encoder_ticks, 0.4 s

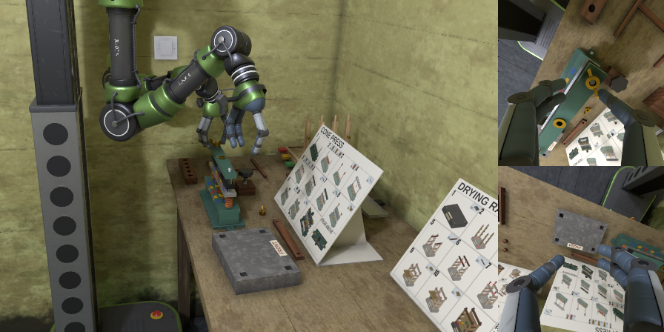R joints 28 -9 142 -23 -99 -154, 338 -405 333, 0 0 -100, -43 90 0, 48, tips 0 -33 146, 12 32 147, -12 32 147. L joints -49 -10 119 -39 -96 -112, 345 22 200, 0 0 -100, 89 46 0, 46, tips 0 34 146, 12 -30 147, -12 -30 146. Torso joints 785. Base. Camera 55 -1466 700, 25 90 -36, 97 -25 5
2366,1948,3663,1787,926,299,48,0,-33,146,12,32,147,-12,32,147,1488,1930,3400,1603,958,772,46,0,34,146,12,-30,147,-12,-30,146,785,0,0,2048

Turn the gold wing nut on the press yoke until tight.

2366,1947,3665,1788,926,299,48,0,-33,146,12,32,147,-12,33,146,1416,1887,3437,1589,921,830,45,0,32,146,12,-29,147,-12,-30,146,785,0,0,2048
